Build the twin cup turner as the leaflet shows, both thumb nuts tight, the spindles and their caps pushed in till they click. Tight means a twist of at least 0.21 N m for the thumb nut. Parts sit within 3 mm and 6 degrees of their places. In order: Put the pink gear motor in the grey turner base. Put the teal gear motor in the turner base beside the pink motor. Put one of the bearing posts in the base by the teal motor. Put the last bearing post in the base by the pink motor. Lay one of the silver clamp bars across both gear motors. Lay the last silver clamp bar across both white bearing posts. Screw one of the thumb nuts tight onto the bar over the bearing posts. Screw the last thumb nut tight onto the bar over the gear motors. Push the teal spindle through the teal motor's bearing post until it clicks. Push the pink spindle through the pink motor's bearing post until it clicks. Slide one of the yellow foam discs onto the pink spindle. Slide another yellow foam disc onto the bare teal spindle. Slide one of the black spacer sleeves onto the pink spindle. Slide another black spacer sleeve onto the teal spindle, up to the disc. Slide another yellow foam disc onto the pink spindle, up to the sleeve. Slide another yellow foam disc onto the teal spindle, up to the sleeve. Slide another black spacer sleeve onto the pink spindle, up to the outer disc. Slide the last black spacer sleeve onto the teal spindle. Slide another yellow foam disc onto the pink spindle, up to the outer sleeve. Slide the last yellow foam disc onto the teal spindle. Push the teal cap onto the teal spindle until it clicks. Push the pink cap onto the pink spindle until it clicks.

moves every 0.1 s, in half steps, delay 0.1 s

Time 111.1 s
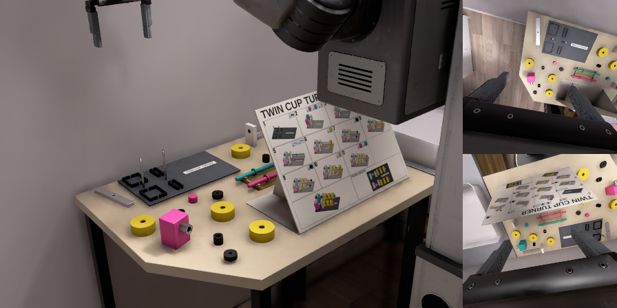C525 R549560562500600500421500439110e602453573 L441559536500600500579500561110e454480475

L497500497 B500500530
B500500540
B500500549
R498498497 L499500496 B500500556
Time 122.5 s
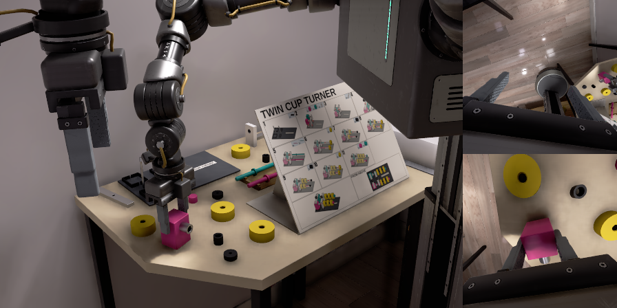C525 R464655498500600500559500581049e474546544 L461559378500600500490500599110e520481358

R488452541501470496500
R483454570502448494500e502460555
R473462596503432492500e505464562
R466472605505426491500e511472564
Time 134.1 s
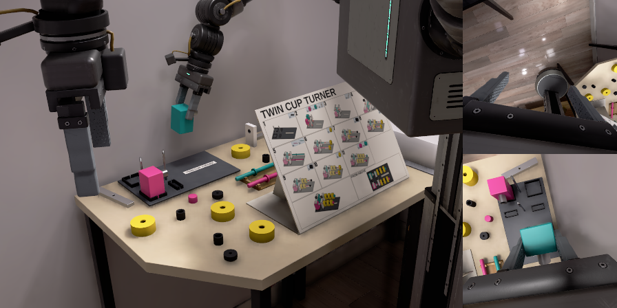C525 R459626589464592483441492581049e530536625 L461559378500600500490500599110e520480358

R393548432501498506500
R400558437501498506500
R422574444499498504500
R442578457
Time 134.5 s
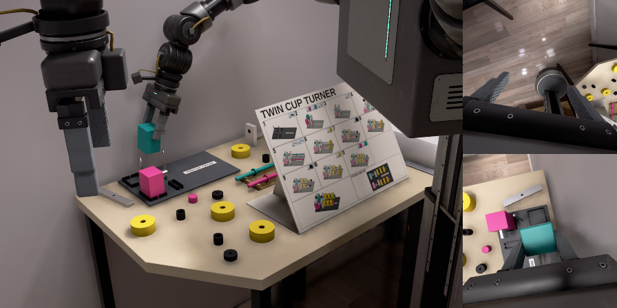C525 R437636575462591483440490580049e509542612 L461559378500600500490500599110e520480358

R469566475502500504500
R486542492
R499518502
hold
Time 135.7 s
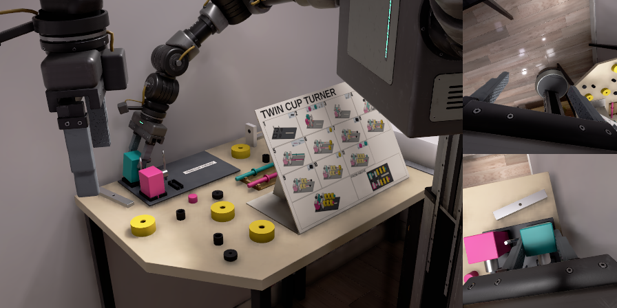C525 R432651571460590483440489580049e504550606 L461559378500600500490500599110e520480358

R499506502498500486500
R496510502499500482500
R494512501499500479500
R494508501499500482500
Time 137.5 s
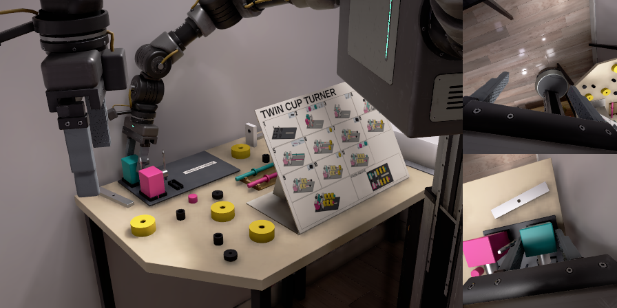C525 R430653571476595481440500580056e496550597 L461559378500600500490500599110e520480358

R502480501500502500500
R508456503500508500500
R529430512500520500500
R554420522500534500500
R579428539500544500500
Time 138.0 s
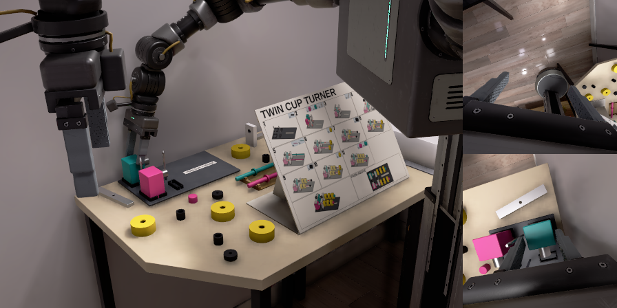C525 R434644572474595484447500585056e503543606 L461560378500600500490500599110e520480358

R595444551500550500500
R606464563500554500500e593474570
R611478569498554499500e596478562
R611490572498554499500
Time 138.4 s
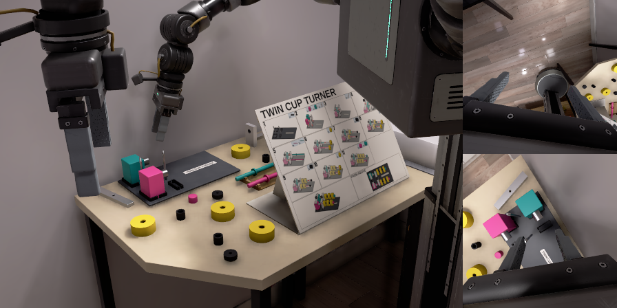C525 R453633583469595494480500598056e521538620 L462559378500600500490500599110e520480358

R612498575500554497500
R609504575501552498500
R608508577500552500500
R608514580500554500500
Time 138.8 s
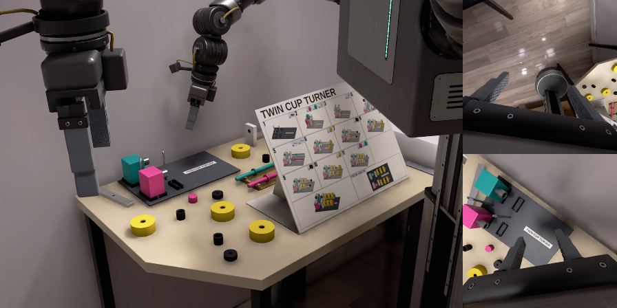C525 R475633598469595505517500599056e541536629 L461559378500600500490500599110e520480358

R607518581500554500500
R604522581501554498500
R603524583501554498500
R595528582500552500500
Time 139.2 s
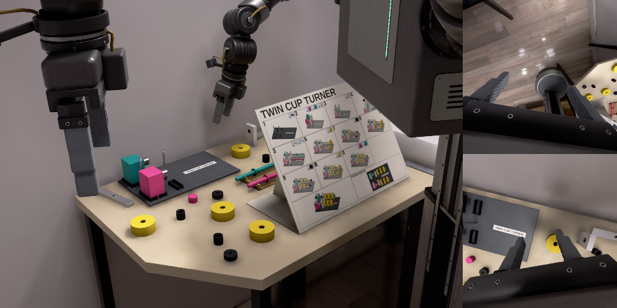C525 R496636614474595516553500585056e559534633 L462559378500600500490500599110e520480358

R591534582500550500500e563490504
R568536566500538500500
R544534545500526500500
R520522523500512500500
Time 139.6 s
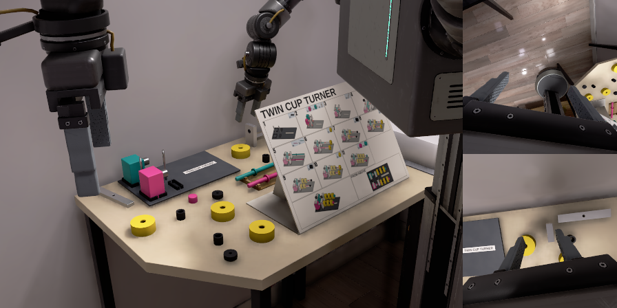C525 R512643629480595523576500565056e567533633 L462559378500600500490500599110e520480358

hold
hold
hold
hold
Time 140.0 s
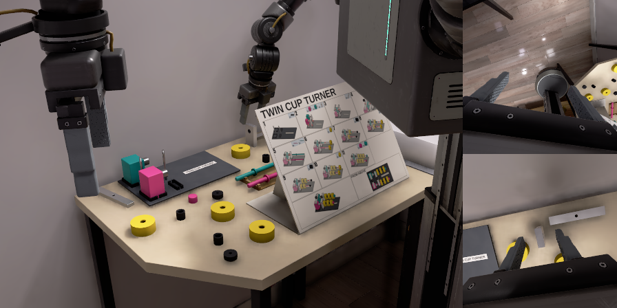C525 R514645631480595524578500562056e567533633 L461559378500600500490500599110e520480358

hold
R498514499500502500479
R497530498
R497538498
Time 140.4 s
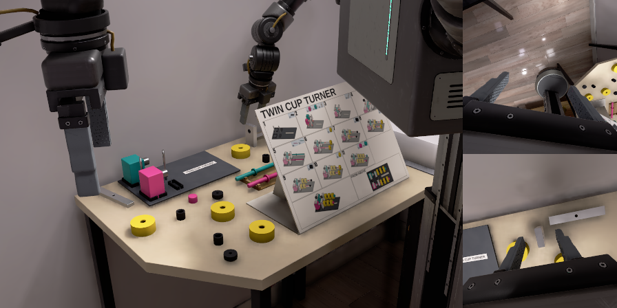C525 R514647631481595524579500562056e564534633 L462559378500600500490500599110e520480358

R498538499
R500534500
R502526501
R502514501
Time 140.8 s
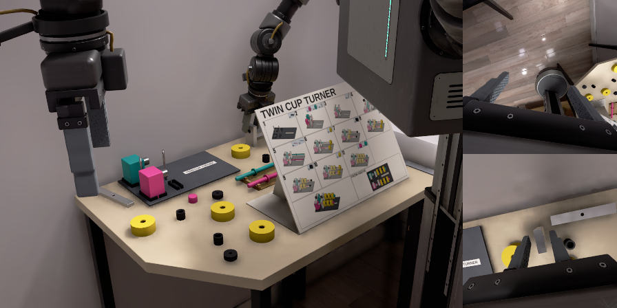C525 R513654631481595524579500561035e558536632 L461559378500600500490500599110e520480358

hold
hold
hold
R500500500500500500464
hold
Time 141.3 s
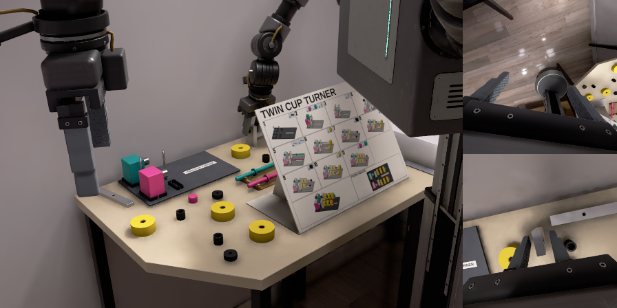C525 R513655631481595524579500561035e558536632 L461559378500600500490500599110e520480358

hold
hold
hold
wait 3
R497484498
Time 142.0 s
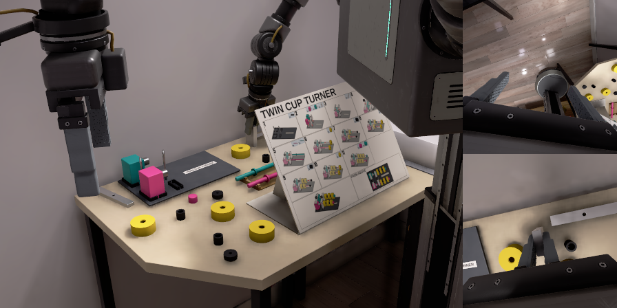C525 R513655631481595524579500561013e558536632 L461559378500600500490500599110e520480358

R489466491
R464452474498502503500
R437448453497502508500
R416458439498500509500
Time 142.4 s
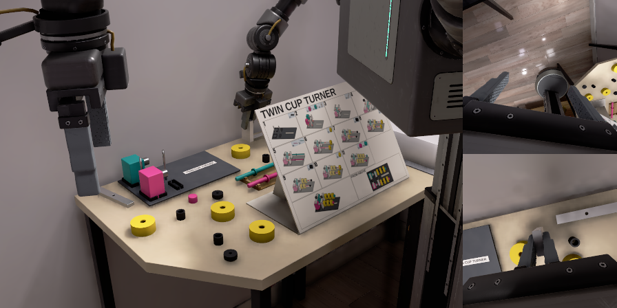C525 R507647626479595523579503561013e559535633 L462559378500600500490500599110e520480358

R402470431497500510500
R396484429497500510500
R394488427497500510500
R397494427497500510500
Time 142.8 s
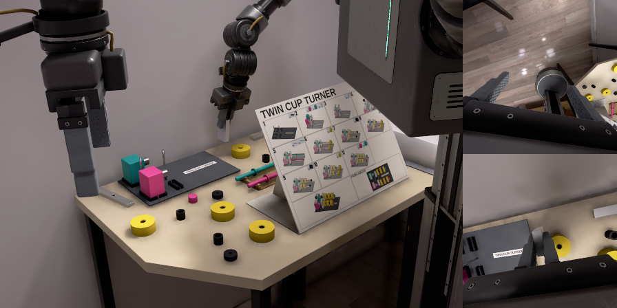C525 R486643612472594521579510561013e544538630 L461559378500600500490500599110e520480358

R400496427497500510500
R398498425497500513500
R397500427499500512500
R397504427497500510500e408518448
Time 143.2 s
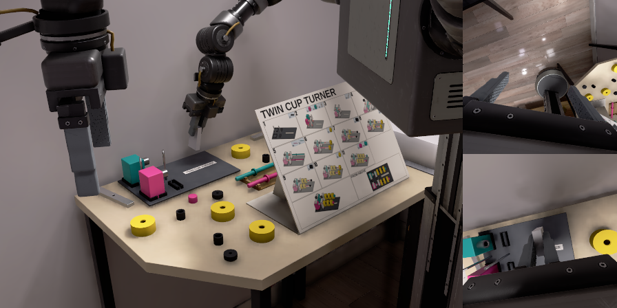C525 R466643597465591520578517560013e525543622 L461559378500600500490500599110e520480358

R399510428497500510500e411516445
R413516439497500510500
R427522448498500509500
R459524468
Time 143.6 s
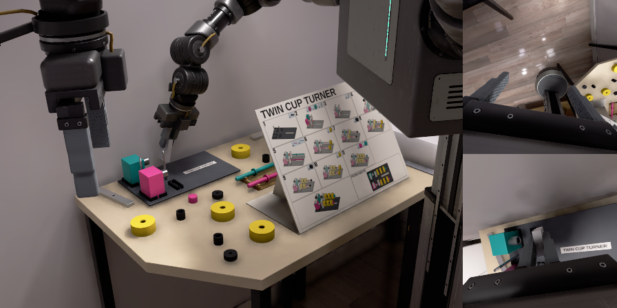C525 R448646585459590518577523560013e510547612 L461559378500600500490500599110e520480358

R483522486500500503500
R498514499
hold
hold
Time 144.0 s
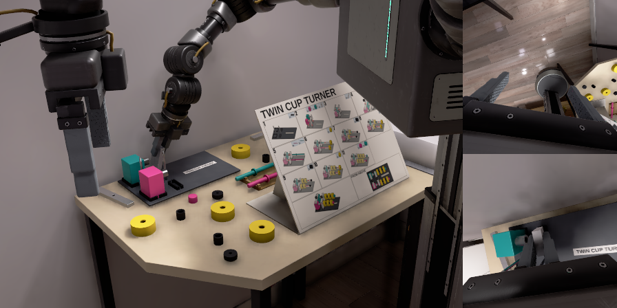C525 R445649583458589518576524560013e507549609 L461559378500600500490500599110e520480358

hold
hold
R500506500
R502512501499500502500
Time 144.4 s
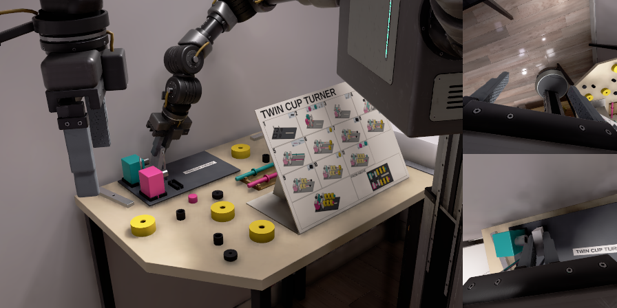C525 R445649583458589518576524560013e507549609 L461559378500600500490500599110e520480358

R506512499
R508506499500500500500
R502504497503500490500
R497506498506500479500
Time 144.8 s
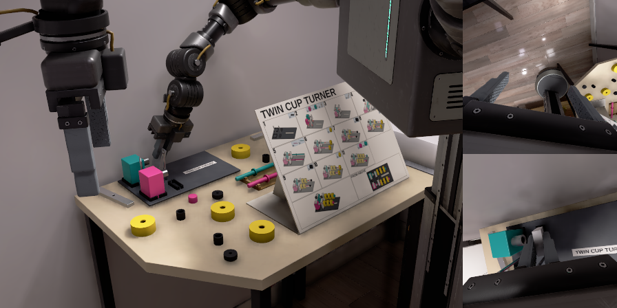C525 R446651583459589518577523560013e507550609 L462559378500600500490500599110e520480358

R492508497508500471500
R490510497509502469500
R491508498508502473500
R494506498505500481500
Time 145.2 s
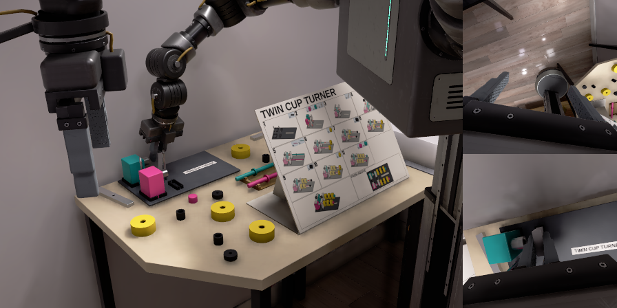C525 R444653582477595524580504560013e497551599 L461560378500600500490500599110e520480358

R497502500502500491500
hold
R500500500
hold
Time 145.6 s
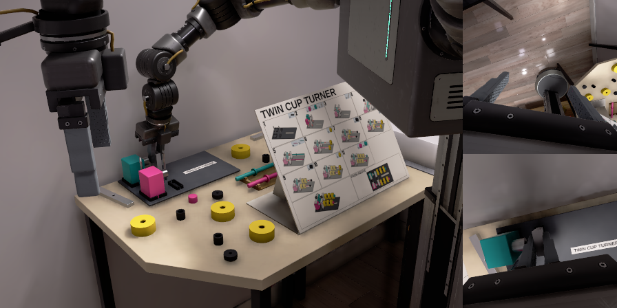C525 R443653582481595524580501560013e495551596 L461559378500600500490500599110e520480358

hold
R500502500500500500510
hold
hold
R500500500
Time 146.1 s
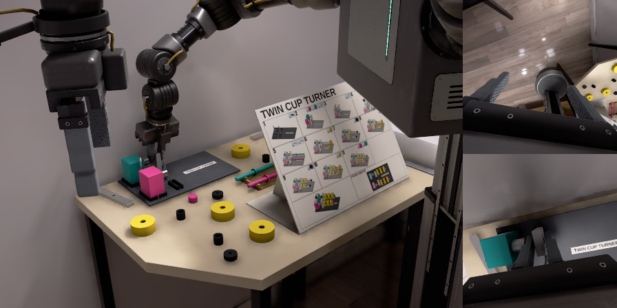C525 R443653582481595524580500560023e495551596 L462559378500600500490500599110e520480358

hold
hold
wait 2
R500478500
R502454501
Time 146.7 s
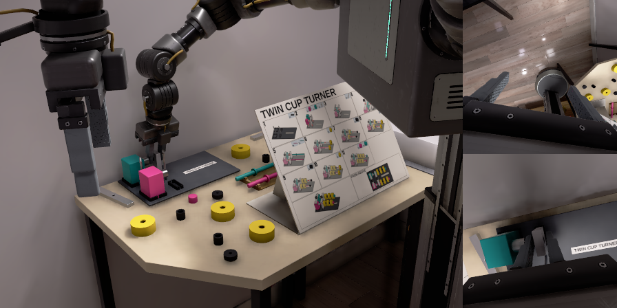C525 R443653582481595524580500560023e495550596 L461559378500600500490500599110e520480358

R510428500e507452521
R528420504497500498500
R565438511492498494500
R603468517490498490500
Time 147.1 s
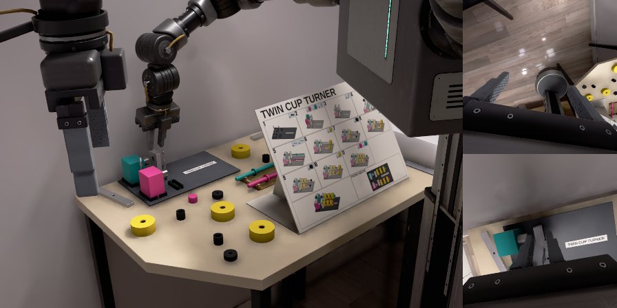C525 R447639583482596523580501560023e500541604 L461559378500600500490500599110e520480358

R630492523487496487500
R637500523484496488500
R642504523484496488500
R642506523484498488500
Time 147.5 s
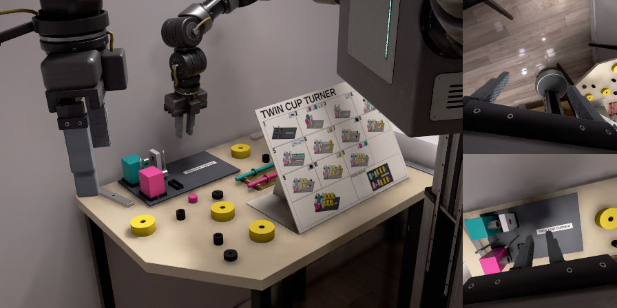C525 R472637587488598514578501562023e518540619 L461559378500600500490500599110e520480358

R642506523485498486500
R642506523485496486500
R641506521485496486500
R641506521483496486500
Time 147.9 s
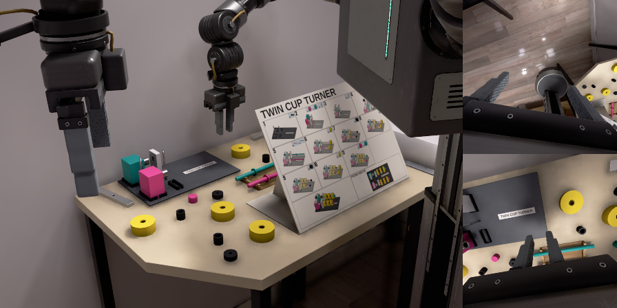C525 R500638591496600504577500564023e541538629 L461559378500600500490500599110e520480358

R641506521483496486500
R641506521485496486500e620476518
R642508523485498486500e619474510
R638508522484498488500e614472503
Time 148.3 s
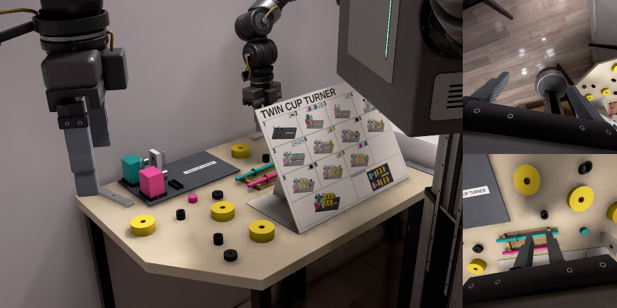C525 R529639596506600494575500566023e565533633 L462559378500600500490500599110e520481358

R640508523485496486500e606470497
R640508523487496487500e597472490
R635510522487496487500e587474487
R634512521487498487500e575472485
